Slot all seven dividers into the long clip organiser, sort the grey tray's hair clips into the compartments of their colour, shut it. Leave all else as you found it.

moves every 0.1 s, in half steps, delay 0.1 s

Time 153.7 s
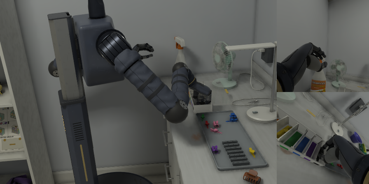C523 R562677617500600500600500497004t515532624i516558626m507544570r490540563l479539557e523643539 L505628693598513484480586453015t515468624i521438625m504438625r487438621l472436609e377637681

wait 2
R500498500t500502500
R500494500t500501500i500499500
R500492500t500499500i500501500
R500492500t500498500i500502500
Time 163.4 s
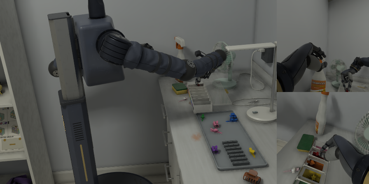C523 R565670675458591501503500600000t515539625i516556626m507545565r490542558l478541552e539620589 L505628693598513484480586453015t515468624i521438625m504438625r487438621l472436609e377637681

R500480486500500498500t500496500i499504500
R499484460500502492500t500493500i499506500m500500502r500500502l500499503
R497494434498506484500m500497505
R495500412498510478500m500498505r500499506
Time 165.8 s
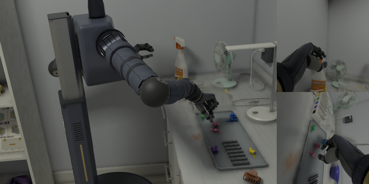C523 R563670569546587481538499592008t515530624i515564626m506544575r490540566l478539559e503599487 L505628693598513484480586453015t515468624i521438625m504438625r487438621l472436609e377637681

hold
R500500500
hold
hold
R496518500500498500500
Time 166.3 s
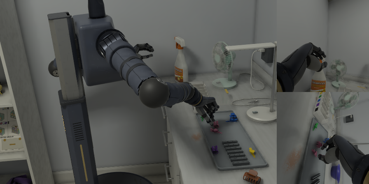C523 R563672568546587481538500592008t515530624i515564626m506544575r490540566l478539559e502600487 L505628693598513484480586453015t515468624i521438625m504438625r487438621l472436609e377637681

R494536502500496500500
R494538502
R498528500500498500500
R498522500
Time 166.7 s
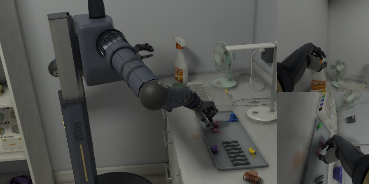C523 R563678568547587482537500593008t515530624i515564626m506544575r490540566l478539559e503603487 L505628693598513484480586453015t515468624i521438625m504438625r487438621l472436609e377637681

R500520500
R500512500
hold
hold
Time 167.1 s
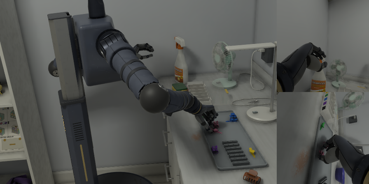C523 R563682568547587482536500593008t515530624i515564626m506544575r490540566l478539559e503605488 L505628693598513484480586453015t515468624i521438625m504438625r487438621l472436609e377637681

Rt500504500i500495500
Rt500505500i500494500
Rt500505500i501493500
Rt500505500i501491499
R500502498t500505500i501491499
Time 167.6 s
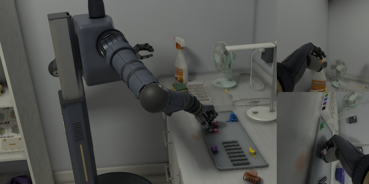C523 R563681568547587482536499593003t515534624i515561627m506544575r490540566l478539559e503605488 L505628693598513484480586453015t515468624i521438625m504438625r487438621l472436609e377637681

R500494498t500505500i501491499
R500486498t500501499i501494498
R500476500t501506497i501492497m500500498r500500498l500500499
R500470500t501506498i501495498m500500497r500500497l501500497
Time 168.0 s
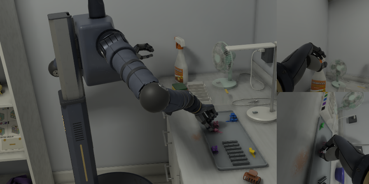C523 R563680568547587482536500593000t515536625i516556627m506544575r490540566l478539559e503604488 L505628693598513484480586453015t515468624i521438625m504438625r487438621l472436609e377637681

R500468500m500500497
R500468500m500500497r500500497l501501498
R500480500m500500497l500501498
hold
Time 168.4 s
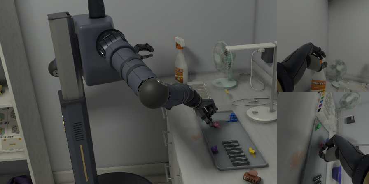C523 R562674568547587482536500593000t515536625i516555626m506544571r490540563l479540556e502600487 L505628693598513484480586453015t515468624i521438625m504438625r487438621l472436609e377637681

hold
hold
R494484522500498504500t502506498m500500499r500501499
R487470548502496510500
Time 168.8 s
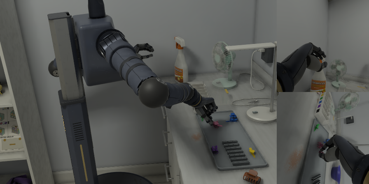C523 R562673568546587482536500593000t515536625i516555626m506544569r490540562l479540555e502599486 L505628693598513484480586453015t515468624i521438625m504438625r487438621l472436609e377637681

R479472574504494514500
R473480590504492518500
R472484598506492518500e555556551
R474484600506492518500
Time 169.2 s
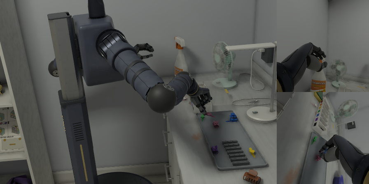C523 R557667585537592487532501595000t516537624i516556626m506544568r490541561l479540555e508607492 L505628693598513484480586453015t515468624i521438625m504438625r487438621l472436609e377637681

R476486600506492518500
R478486602506492520500
R482486602506492520500
R486486604504492518500
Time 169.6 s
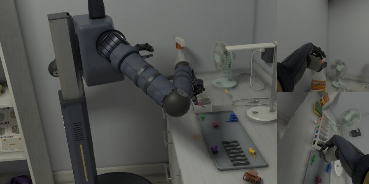C523 R552664607525597493526500597000t516537624i516556626m506544568r490541561l479540555e521619506 L505628693598513484480586453015t515468624i521438625m504438625r487438621l472436609e377638681

R490488604504492520500
R492488604504492522500
R494488604504492520500
R496488606504492520500
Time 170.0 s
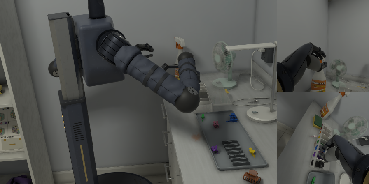C523 R549662630510599497520501598000t516537624i516556626m506544568r490541561l479540555e532626527 L505628693598513484480586453015t515468624i521438625m504438625r487438621l472436609e377638681

R496488606504492520500
R498490604504492520500
R500490604504492518500t500506498e520492602
R504490606504492518500t500507498i501494498m500500499r500500499l500500499
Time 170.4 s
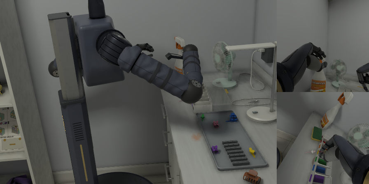C523 R548660653495600499513501599000t516537624i516556626m506544568r490541561l479540555e539628549 L505628693598513484480586453015t515468624i521438625m504438625r487438621l472436609e377638681

R518492602504492520500i501493498m500500498r500501498
R536498595504492522500t500508498i501492498r500501498l500501498
R555502581504492520500m500500498r500501498
R565504565502492518500i501492497
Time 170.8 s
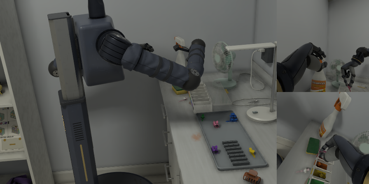C523 R552659675479598501507501600000t515538624i516555626m506544566r490542559l478541553e541625572 L505628693598513484480586453015t515468624i521438625m504438625r487438621l472436609e377637681

R561506545502494514500r500500499e497456582
R550506529502496510500e499454564
R532504513
hold
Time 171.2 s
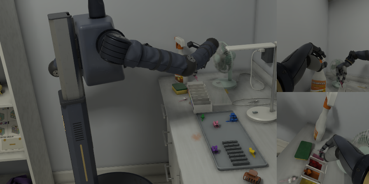C523 R564660684469595500502500600000t515537624i516555626m506544565r490542558l478541553e540616591 L505629693598513484480586452015t515468624i521438625m504438625r487438621l472436609e377637681

Rt502506498i501494498m500501499
R502500498t502504499i501496499m500501500
Rt501505499m500500501r500500501l501499501
Rm500499502r500499502
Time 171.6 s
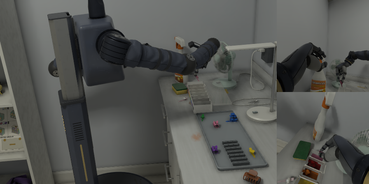C523 R564660684469595501502500600000t516537624i516556626m506545565r490542558l478541553e540615592 L505628693598513484480586453015t515468624i521438625m504438625r487438621l472436609e377637681

Rm500499502l501499502
hold
R500502498
R500518500e500500500
R500536500e500500504
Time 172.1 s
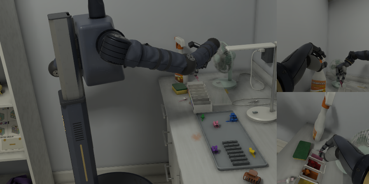C523 R564660684470595501502500600000t515538625i516556626m506544567r490541560l479540555e540615592 L505628693598513484480586453015t515468624i521438625m504438625r487438621l472436609e377637681

R502540500500500502500e496500506
R504534500e496498510
R508528500e496494510
R510522500e496494512
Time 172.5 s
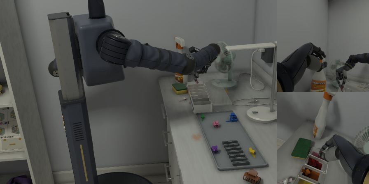C523 R565668684469595501502500600000t515538625i516556626m506544567r490541560l479540555e539615593 L505629693598513484480586453015t515468624i521438625m504438625r487438621l472436609e377637681

R508512500
hold
hold
hold
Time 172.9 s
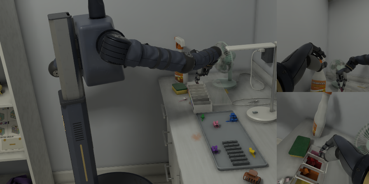C523 R566671684469595501502500600000t515538625i516556626m506544567r490541560l479540555e539614596 L505628693598513484480586453015t515468624i521438625m504438625r487438621l472436609e377638681

R500496500t501503499i500497499
R500494500t500501500i500499500
R500492500t500499500i500501500
R500492498t500497500i500503500
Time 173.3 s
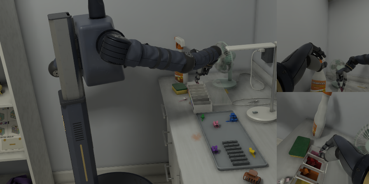C523 R566670684469595501502500600000t515537625i516557627m506544567r490541560l479540555e539614595 L505628693598513484480586453015t515468624i521438625m504438625r487438621l472436609e377638681

R502486492500502498500t500496500i500504500
R504480482500504498500t500493500i499508500m500500501r500500501l500500501e519492462
R507484454498512494500t500495500i499506499m500500502r500499503l500500502
R511494426496520490500i499503499m500501503r500498503l500499504
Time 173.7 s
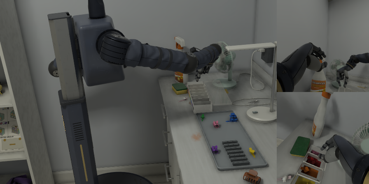C523 R567666681470596501505500600007t515531625i516563626m506544568r490541561l479540555e541613591 L505628693598513484480586453015t515468624i521438625m504438625r487438621l472436609e377637681

R512500404494526486500m500501503r500499503l500499503
R512500396494528486500m500500502r500500502l500500502
R512500394494528486500m500500502r500500502l500500501
R512500396494526486500m500500502r500500502e502482388
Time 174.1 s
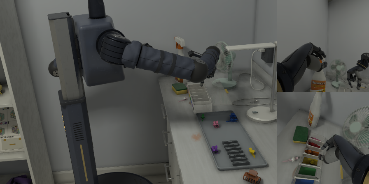C523 R570666660481598502524503597009t515530625i515564625m506544571r490540565l478539559e547613565 L505628693598513484480586453015t515468624i521438625m504438625r487438621l472436609e377637681

R514500396494526486500
R516500394494528486500m500500501
R514502394494528486500m500499501
R514502396492528486500
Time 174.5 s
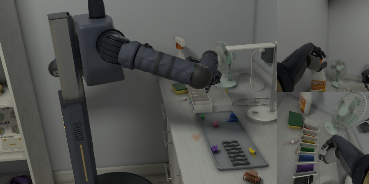C523 R574667637492600500544503590009t515530625i515564625m506544573r490540566l478539559e546610541 L505628693598513484480586453015t515468624i521438625m504438625r487438621l472436609e377637681

R514502396492528486500
R516500396492528486500
R516500394492528484500e465484425
R516500396492528486500e463482431
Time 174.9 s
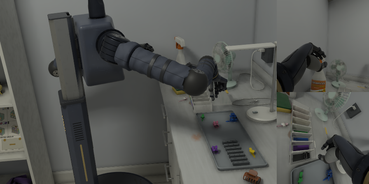C523 R578667614503600495562502578009t515530625i515564625m507543574r490540566l478539559e539608523 L505628693598513484480586453015t515468624i521438625m504438625r487438621l472436609e377637681

R516502396490528488500e463484441
R516504396486528492500
R516504398484528494500
R518500398484528494500
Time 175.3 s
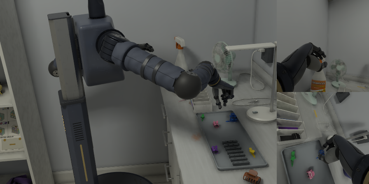C523 R581667591509599486578502563009t515530625i515564625m507543574r490540566l478539559e531605509 L505628693598513484480586453015t515468624i521438625m504438625r487438621l472436609e377637681

R518502396484528492500
R516502396484528492500
R518502398484528492500
R518502398484528494500
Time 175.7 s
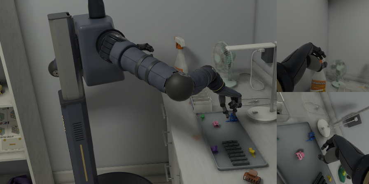C523 R585667568510596473589504545009t515530625i515564625m507543574r490540566l478539559e524602501 L505628693598513484480586453015t515468624i521438625m504438625r487438621l472436609e377637681

R518502398484528494500e478480476
R518502396484528492500
R518500396484528492500
R518502400484528494500
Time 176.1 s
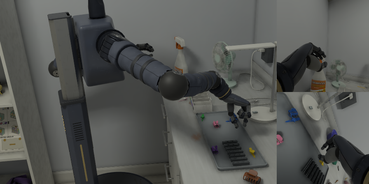C523 R589668545508591460597503525009t515530625i515564625m507543574r490540566l478539559e518598495 L505628693598513484480586453015t515468624i521438625m504438625r487438621l472436609e377638681

R517504412486526494500
R513508428488522494500
R509518454492512496500
R504528478
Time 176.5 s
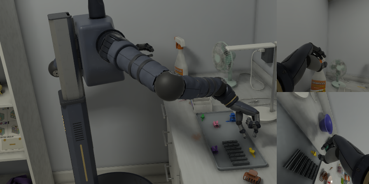C523 R592669527503587451600500507009t515530625i515564625m507543574r490540566l478539559e515597493 L505628693598513484480586453015t515468624i521438625m504438625r487438621l472436609e377637681

R500520494
R500508500
R500500500
hold
hold
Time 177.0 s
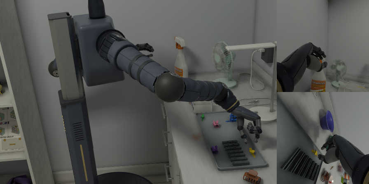C523 R592672526503587450600500507009t515530625i515564625m507543574r490540566l478539559e515599493 L505628693598513484480586453015t515468624i521438625m504438625r487438621l472436609e377637681

hold
R500518504500502500500t500504499i500497499
R498536508t501512497i502489497m500500498r500501498l501500499
R498538506t500505499i500496499m499500500r500501500l501500500
R500528504t501511496i502490497m500500498r500501498l500500499
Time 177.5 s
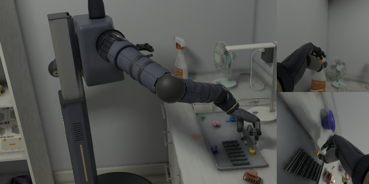C523 R592676526503587450600500506002t515534624i516560624m507543573r490540566l479539559e516600494 L505628693598513484480586453015t515468624i521438625m504438625r487438621l472436609e377638681

R500522502t499494502i499505502m500500502r500500501l500500501
R500518500t499493502
R498512500i498508502
Ri499503501
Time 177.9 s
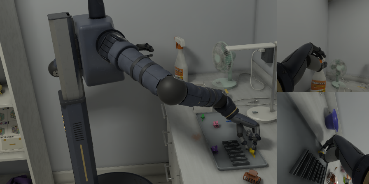C523 R592681527503587450600500506002t515535624i516560625m506543574r490540566l479539559e517603496 L505628693598513484480586453015t515468624i521438625m504438625r487438621l472436609e377637681

hold
hold
Rt500505500i500496500
R502502500i501494500
Rt500505500i501494500
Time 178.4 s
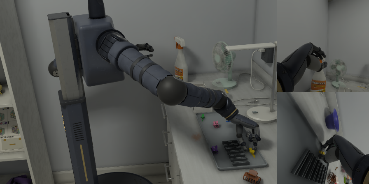C523 R592682527503587450600500506004t515533624i515561626m506543575r490540566l479539560e517603496 L505628693598513484480586453015t515468624i521438625m504438625r487438621l472436609e377637681

Rt500505500i501493499
Ri501492499
Rt500502499i501494498m500500499
Rt501506497i502490496m500500497r500500498l500500498
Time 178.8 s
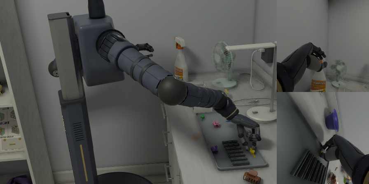C523 R592681527503587450600500506000t515538625i516558627m506543575r490540566l479539560e517603496 L505628693598513484480586453015t515468624i521438625m504438625r487438621l472436609e377637681

Rt501508497r500500497
Rt501509497m500500497l501500497
Rt501508498m500500497r500500497
R498502500i501491498m500500497r500500497l501501497
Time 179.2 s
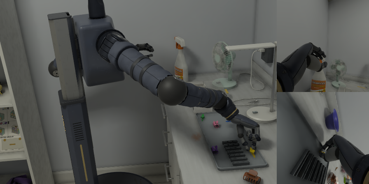C523 R592681527503587450600500506000t515538624i516556626m506544572r490540564l479539557e517603496 L505628693598513484480586453015t515468624i521438625m504438625r487438621l472436609e377638681

R498494500m500500497r500500497
R498486500
R500476500t501506498i501492497m500500497r500501498l500501498
R500470500t501504499i501495498m500501498
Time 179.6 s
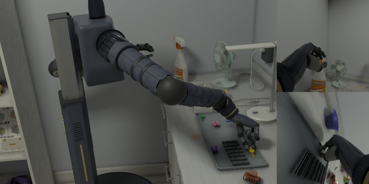C523 R592680527503587450600500506000t515538624i516555626m506544568r491540560l479540554e517602495 L505628693598513484480586453015t515468624i521438625m504438625r487438621l472436609e377638681

R502468500l499500500e498482494
R502468500t502506499m500500501r499500501l500500501
R500480500
hold
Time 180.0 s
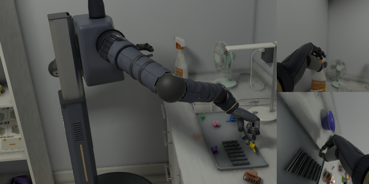C523 R592674527503587450600500506000t515537625i516555626m506544566r490541559l478540554e516599494 L505628693598513484480586453015t515468624i521438625m504438625r487438621l472436609e377637681

hold
hold
R490486518502494500500
R479472540506486502500
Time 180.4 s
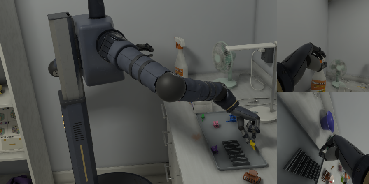C523 R592673527503587450600500506000t516538625i516555626m506544567r490541560l479541554e516599494 L505628693598513484480586453015t515468624i521438625m504438625r487438621l472436609e377637681

R465474565510480506500
R455484583514474510500
R451488593516470510500
R452490595516470510500
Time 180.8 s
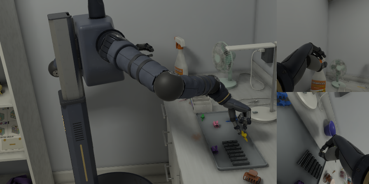C523 R585668540506590457598503520000t516538625i516555626m506544567r490541560l479541554e514597493 L505628693598513484480586453015t515468624i521438625m504438625r487438621l472436609e377637681

R452490595516470510500t500505498m500500501l500500501
R451490593516470510500e514498510
R451490593516470510500
R451490593516470510500
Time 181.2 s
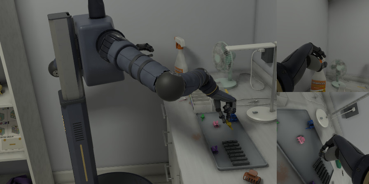C523 R575666561508595470590506542000t516539624i516555626m506544568r490541560l478541555e516598494 L505628693598513484480586453015t515468624i521438625m504438625r487438621l472436609e377637681

R451490593516470510500
R453490593516470510500
R454490595516470510500
R454490595516470510500
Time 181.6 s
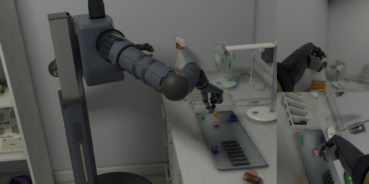C523 R564664581507598482578505562000t516539624i516555626m506544568r490541560l478541555e521600498 L505628693598513484480586453015t515468624i521438625m504438625r487438621l472436609e377637681

R457490593516468510500e533514533
R461490591516468512500e535512537
R465490591516470512500e537514545
R469490593514472512500e541514553
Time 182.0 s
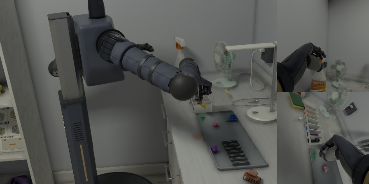C523 R555662602502600495561503579000t516539624i516555626m506544568r490541560l478541555e528604506 L505628693598513484480586453015t515468624i521438625m504438625r487438621l472436609e377637681

R474490596510474512500e547514567
R480488602508474514500
R486490604506472516500
R496490604506470516500
